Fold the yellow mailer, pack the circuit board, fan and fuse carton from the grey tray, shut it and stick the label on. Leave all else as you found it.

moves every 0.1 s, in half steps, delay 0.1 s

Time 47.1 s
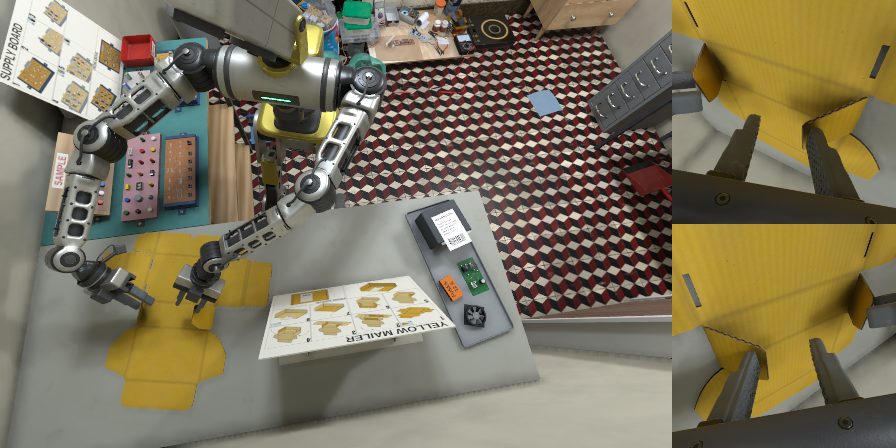C572 R376718262547578459588455516040e361663355 L404718261447570452585541466040e493663324

R503548500 L499546498501504504500
R499540498 L500540497
R500524497 L500524497
R500514500 L499514498
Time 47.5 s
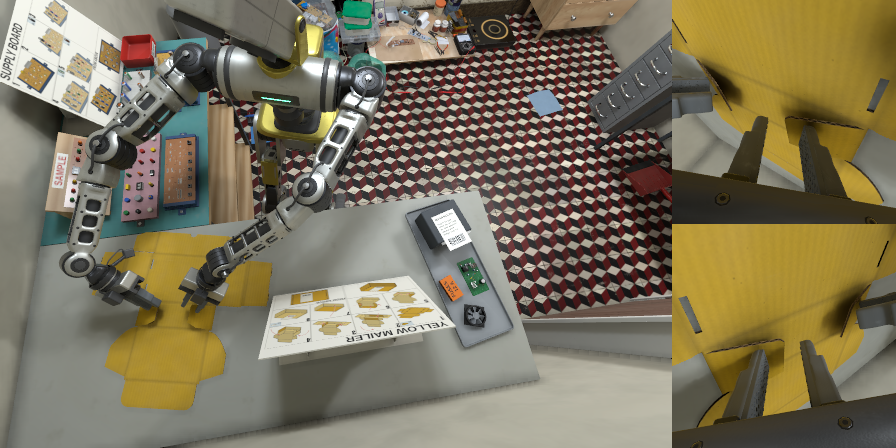C572 R377727262551576460586452518030e365668353 L403727261444569454583543464030e491670326

R499506498
R497500500 L503498500
R487476500500500503500 L513474500499498496500
R474450501499504508500 L526452497498494491500e532448476
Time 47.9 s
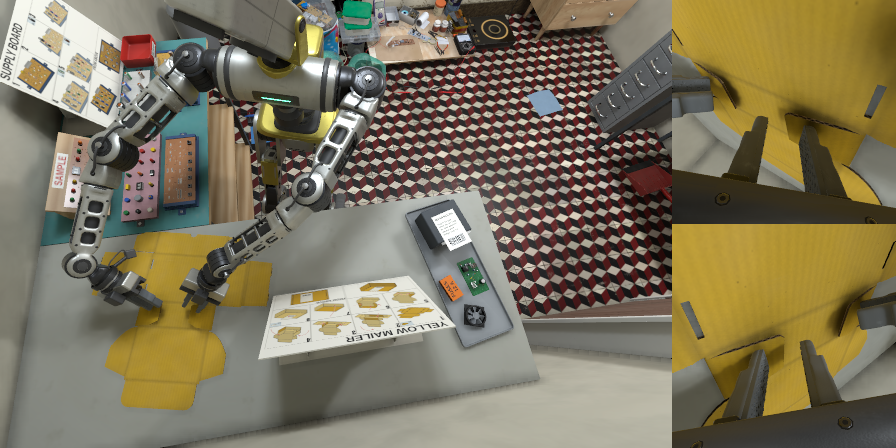C572 R377728262550576460586452518030e366669352 L403727261444569454583543464030e491671327

R459442501501510520500 L542444494499488483500e525434477
R446448501503514529500 L555448493499482474500
R436450501503516531500 L563448491500478472500
R433452507503516531520 L567450496500478472520
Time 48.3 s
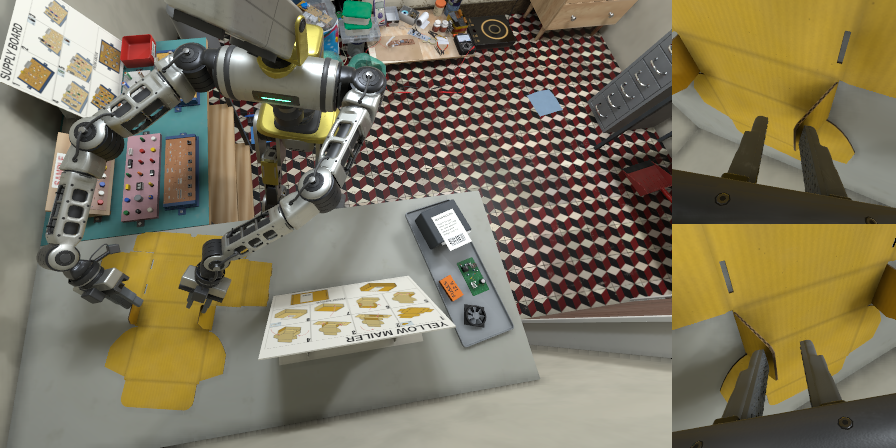C572 R367716262534584457594467510030e361661356 L413716260460575448591530472030e496659322

R445472531507512528500 L556474523509484474500
R462498558514508520518 L544500552522488479525
R476514575516506513500e464474551 L532514572527492483500e514478498
R486520582513504510500e464476556 L526520580528494487500e513482497
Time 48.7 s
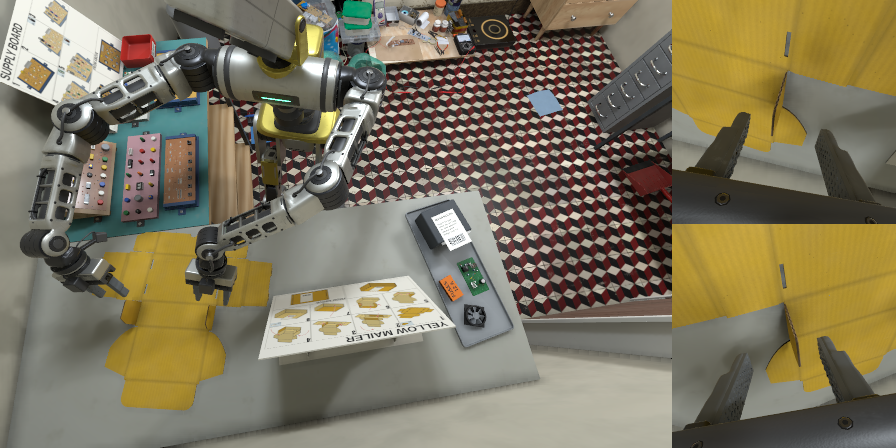C572 R357712271515591461599484501060e355653362 L424711267480585452598515485061e500650321

R494524589512502508500 L519528588526496491500e512494495
R496530592512502505503 L513532591525498492500e515504496
R499532595511502504500 L512534592526498494500e510504497
R500532597510500502500 L513534593526498494503
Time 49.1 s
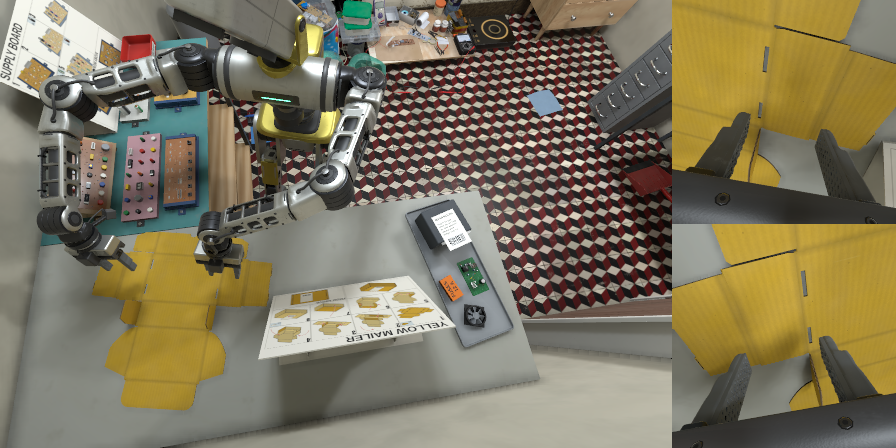C572 R355717290509595469599490497063e347650375 L428717285487594469599511490061e503648320

R500532594510500502500 L513534593526500494500
R499530587510502502500 L511530588525500495500
R501520554 L507518555
R501506520503500500500 L503506519504500499500
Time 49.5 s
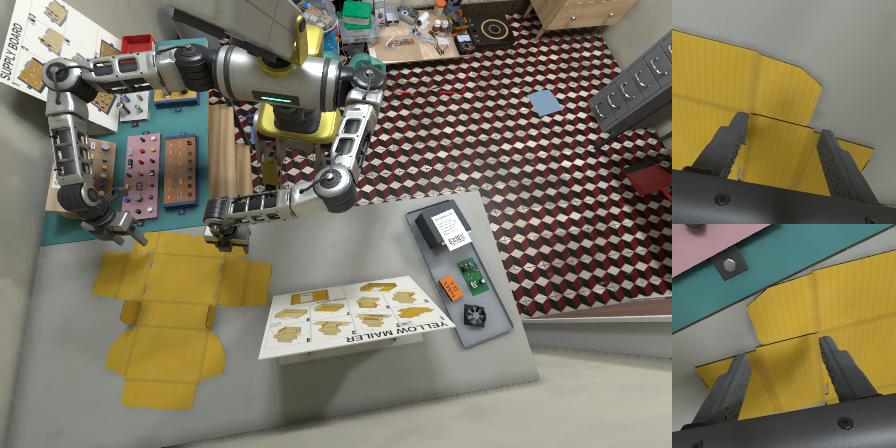C572 R355724309507597475600492495063e342652391 L431724304491599486599508493064e505650319

L500502500502500499500
R500500497
L498500501
hold
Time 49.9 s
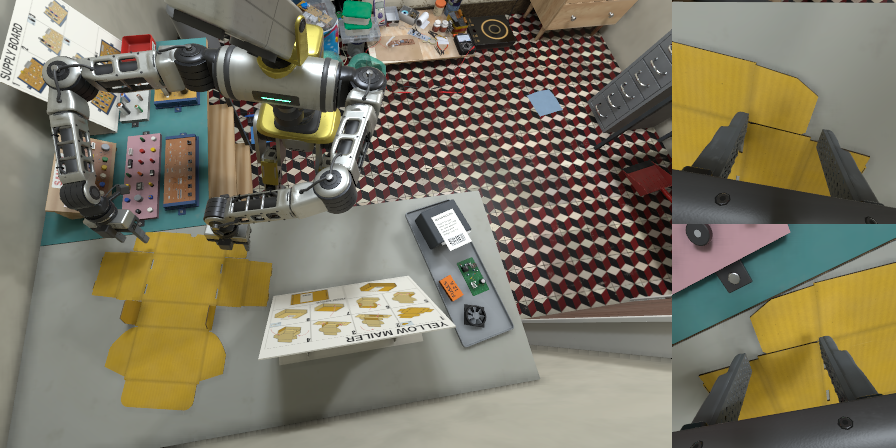C572 R355724310507597476600492496063e342652392 L431724305491599487599508493064e505651319

hold
hold
R500522503 L501522502
R501542504 L503542503
R501538502 L501538502e496516501
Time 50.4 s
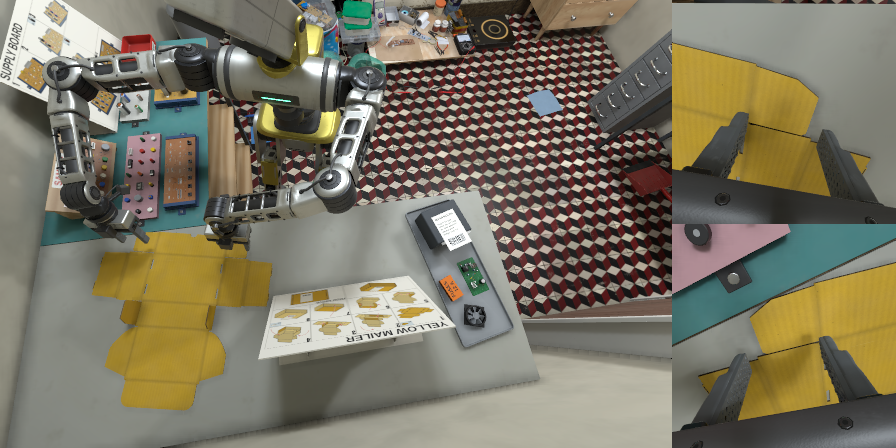C572 R355726310507597476600492496063e342653392 L431726305491599487599508493064e505651319

R500522500 L500522500e496506501
R500516503 L500514500e497506500
R503514500 L498514501e496508501
R512510498 L487510500e485506504
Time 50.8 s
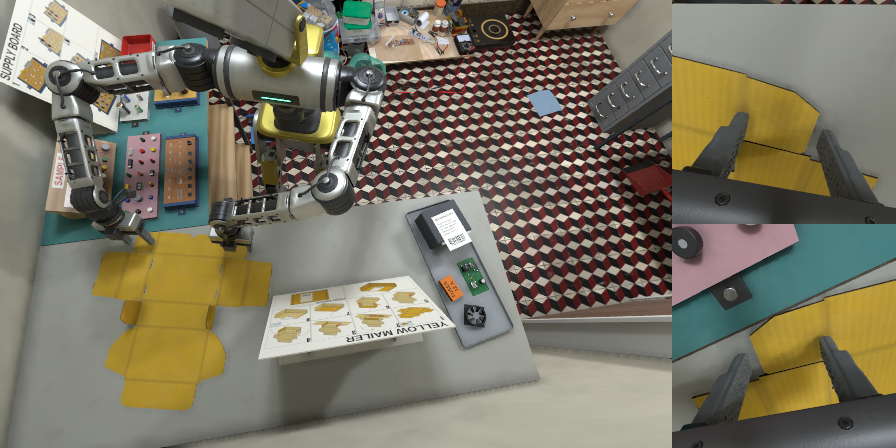C572 R355732310507597476600492496063e342654391 L431732306491599487599508493064e504654319

R520502499 L480502501
R517502499 L483502501
R512500498 L490500501
R510494499 L490494503
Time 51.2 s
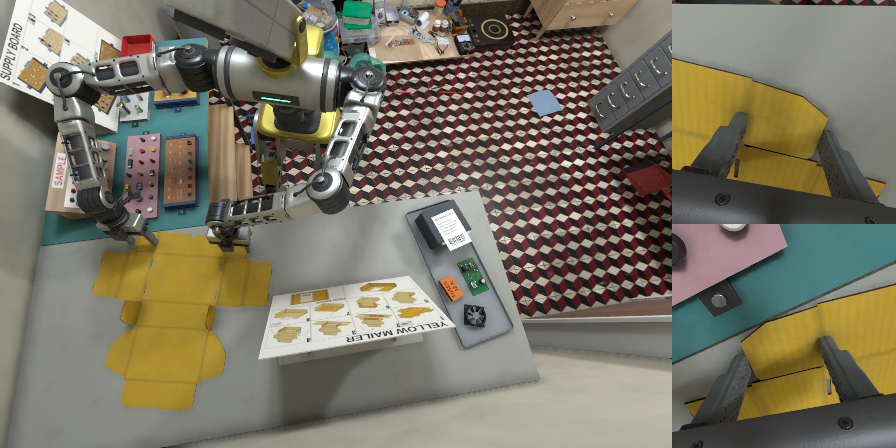C572 R357733310505597476600493495064e342654390 L429733306493599486600506493065e501655320

R510486499e501492502 L488486502
R512482498e500490500 L488480502
R513480497 L488478502
R514482498 L487480503
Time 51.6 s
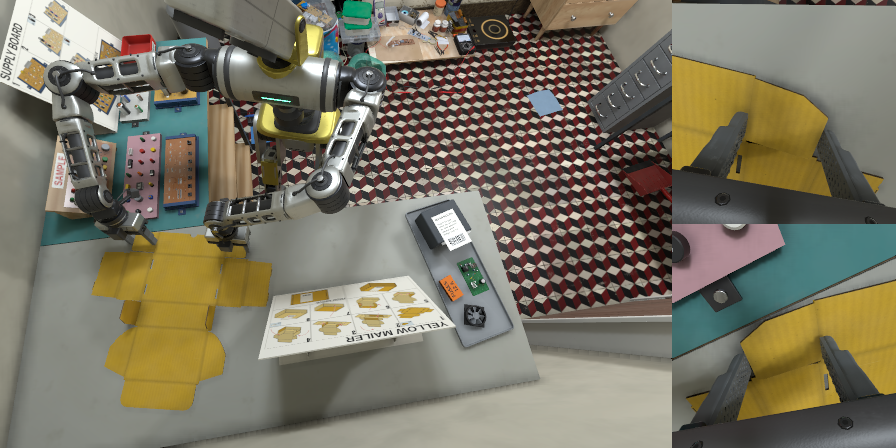C572 R357731310505597476600494495064e342653391 L429731306493599486600506493065e501654320

R514480498 L485480504
R517480499 L483478504
R520480499 L480478504
R522480498 L480480504
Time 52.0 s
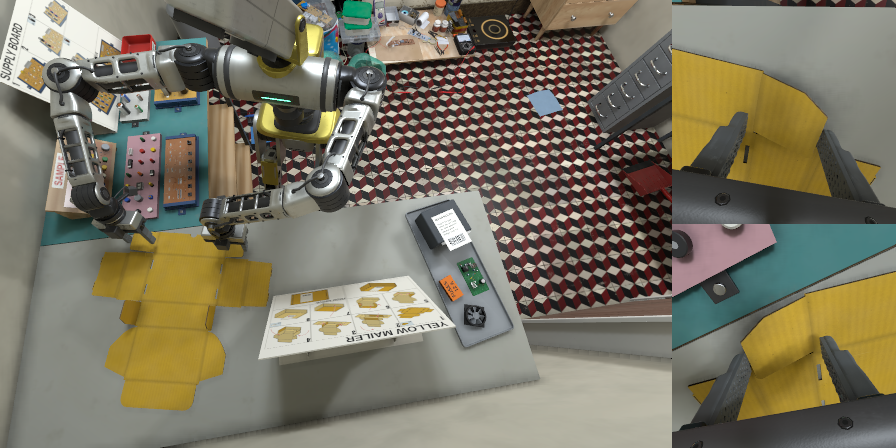C572 R358727310505597476600494495064e342652391 L428727306493599486600506493065e500652320

R520486499 L481484503
R506506500 L494504502
R490528501 L510524502
R482544500 L518542500
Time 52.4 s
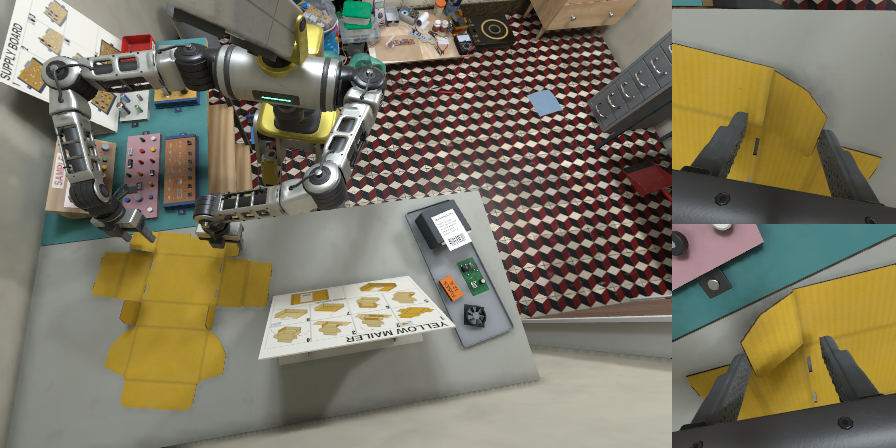C572 R360724310505597475600494495064e342652392 L426724306493599486600506493064e499651321

R483546501 L518546500
R488530502 L513532500
R494512502
hold
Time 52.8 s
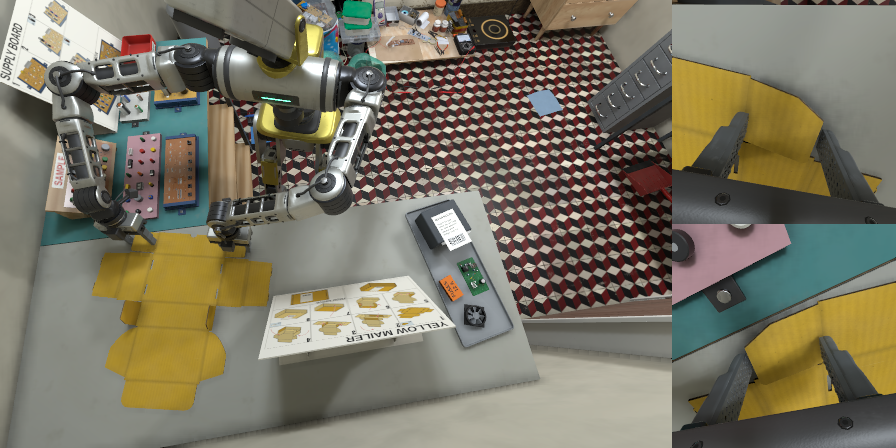C572 R356732310506597476600492496063e342654391 L430732306492599487599508493064e503655319

hold
R506502498 L493502501
R512504498 L487504500
R512494498499498498500 L486494502500500503500
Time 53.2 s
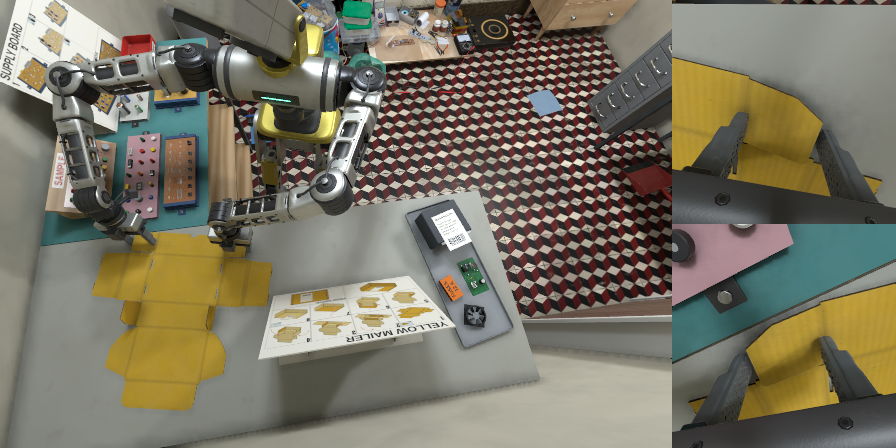C572 R356732310507597476600492495063e342654391 L430732306491599487599508493064e503655320

R513482500499498493500 L488482502501500507500
R516472500500496487500 L486472502502502514500
R518470500499494483500e500498506 L484470503503504519500e523484494
R523468499498494478500e499494508 L480466504501504523500
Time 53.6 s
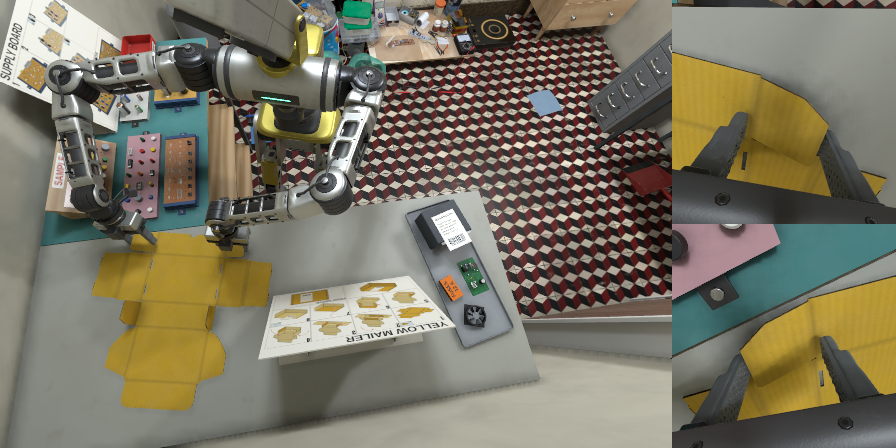C572 R358729310510596475599488496064e342654392 L428729306487598487599512493065e504654319

R527468498498494476500 L474464503502504524500
R533468499499492477500 L470464504502504524500
R533466499499494480500 L466466503501504520500
R538468499500496482500 L460468502501502517500
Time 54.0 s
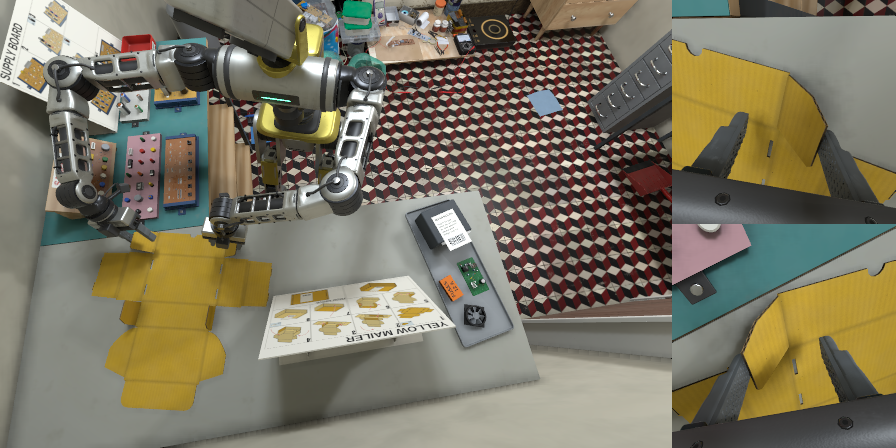C572 R363722310526593475596474501063e342653393 L423722306472595489596527490064e509652318

R543474498500496484500 L456474503500502516500
R546484498500494484500 L456486503501502517500
R543494498499496483500 L459496503501502517500
R543506498497496481500 L456504503501502520500
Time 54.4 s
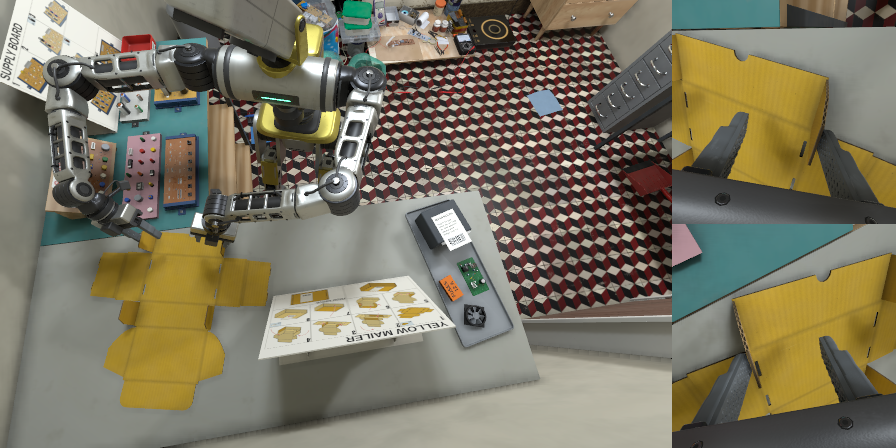C572 R372717310538589476592462504063e342653393 L414717307460591490591539489064e507653318

R543514498497496481477 L457514505501504520476
R528530500498496486500 L471532503502502514500
R513544500499498490476 L487542500501502510487e497530503
R503546500500498494500 L497544500500500506500e501522502
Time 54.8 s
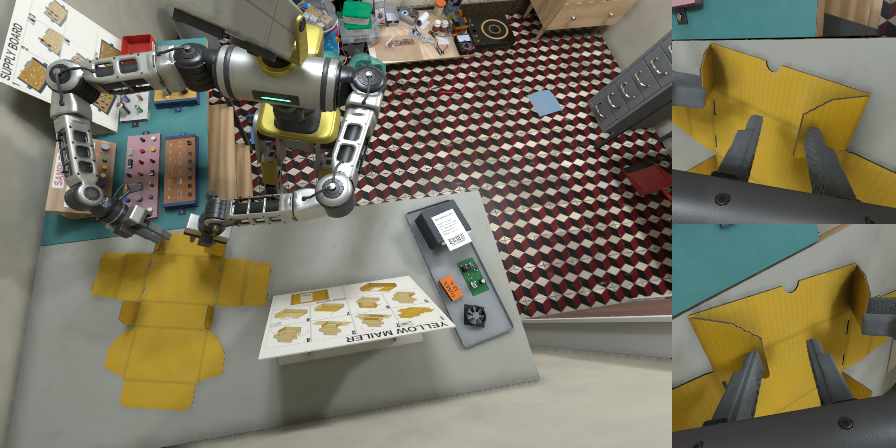C572 R380720309549583476587451507040e342655392 L406720308449585492586550488040e505659319

R499538498e504506486 L502540499500500503500e498520501
R499526498 L500528500
R502514499 L499514498
hold
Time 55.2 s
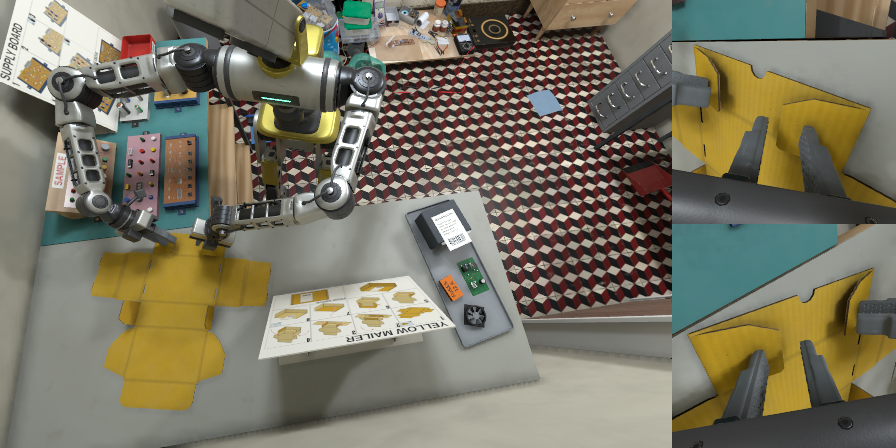C572 R380728309552582476585448508030e342656389 L406728308446584492584553488030e505664319

R497498500 L502498499
R487476500501502504500 L512476498499500496500
R474452501501502510500 L526452497499498490500
R460444502501506520500 L541442497499496480500
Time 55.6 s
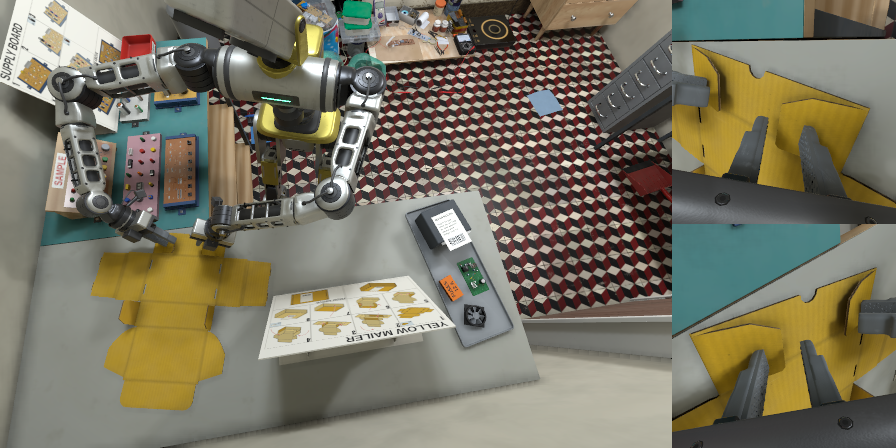C572 R379726309551583476586450507031e342656389 L407727307447585492585552487030e505663319

R447448502502508530500 L554448496498496470500
R436450501503508534500 L564450496498496463500
R429452497503508534524 L568454490498496463524e503440503
R435474469507508530500 L560474463499496467500e498462504
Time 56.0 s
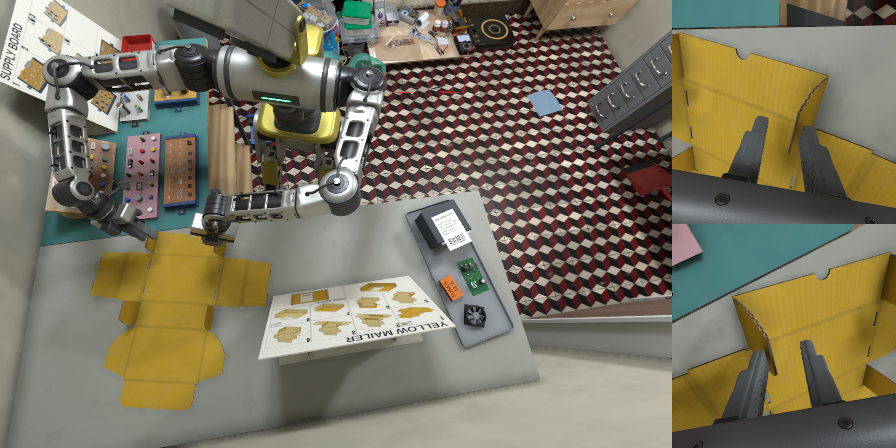C572 R368715310532591475595467503031e341652394 L418715307465593489594534489030e508651318

R443500441512506524525 L551500436499496474534e494490502
R442522434511504517500 L552522428499496483500e506508498
R436532442507502512506 L557530434498498488506e519512495
R432536450505500509500 L562534443495500491500
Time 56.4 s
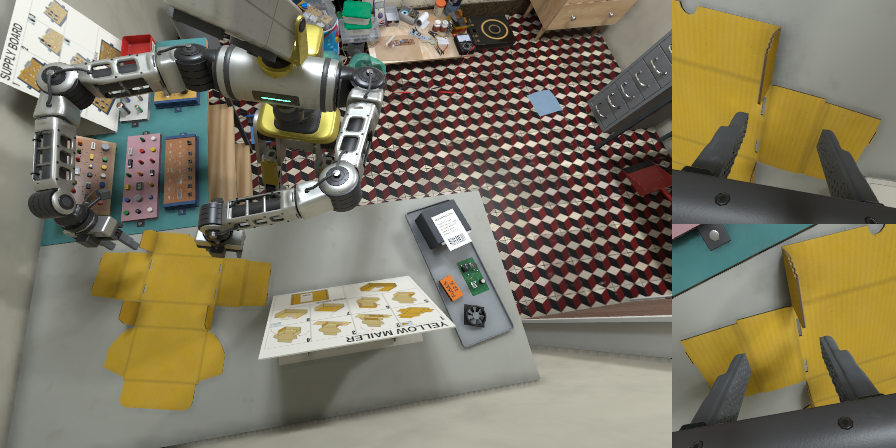C572 R355713300514597480599485497064e345649382 L430713295484598487599515492064e508647318

R432538453505500506506 L563536445495498494506
R434540456505502506500 L560538450496498495500
R437538459504502505500 L557534453498500494500
R456526472501500504500 L540524467
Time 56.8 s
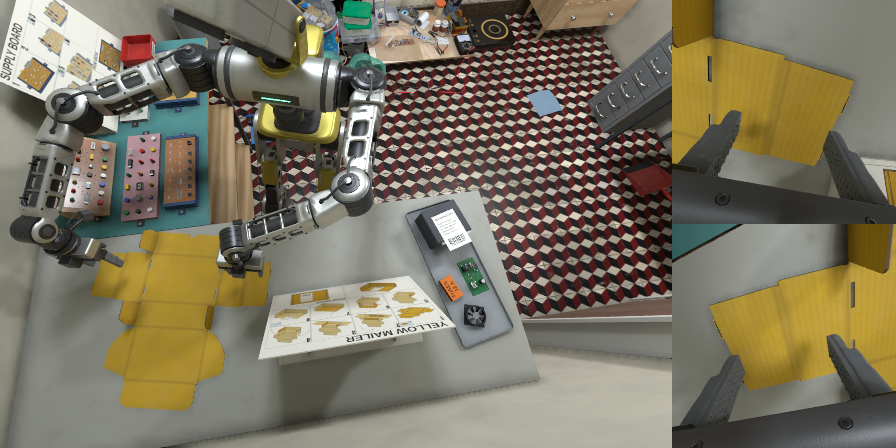C572 R340721290509598485599490495076e352653367 L443721284489598484599510493076e515651317

R481514487 L518512485499500498500
hold
hold
hold
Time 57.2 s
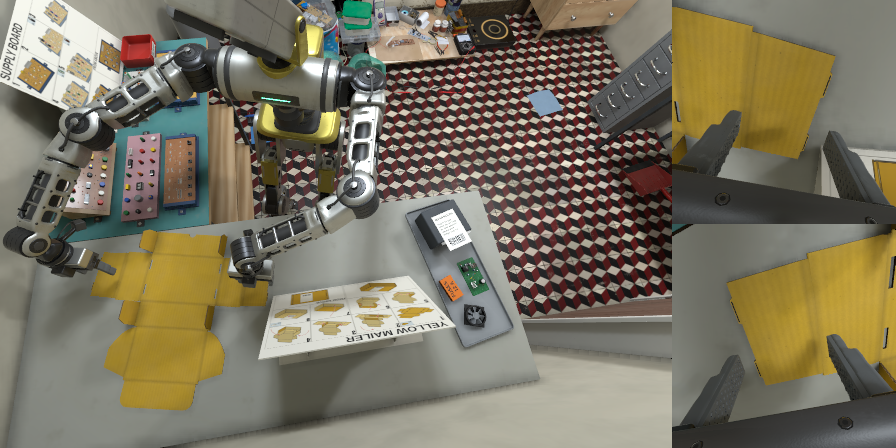C572 R334724286507599486600492495076e357657360 L449724279491598484599508492076e518653317

hold
R496522498 L497520500
R493542498 L493540498
R496540498 L494540500
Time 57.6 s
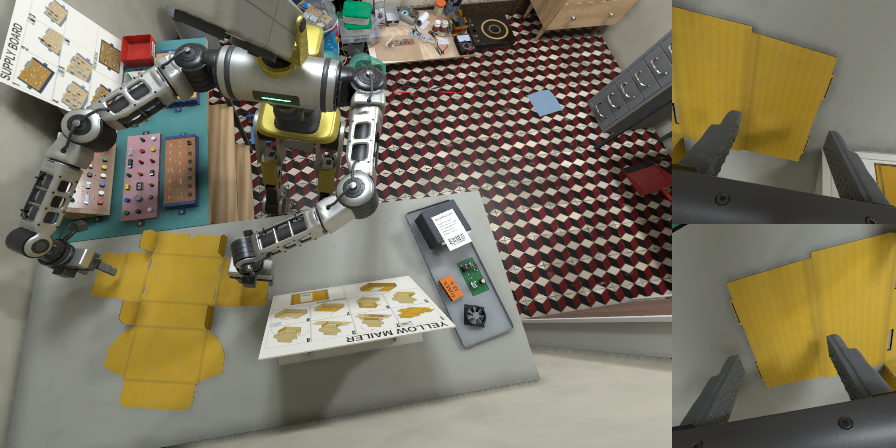C572 R334727286507599486600492495076e357658359 L448727279491598483599508492076e517653317

R499522498 L497524500
R502514499 L500516500
R503514500 L500514500e496500501
R513510500 L488508502
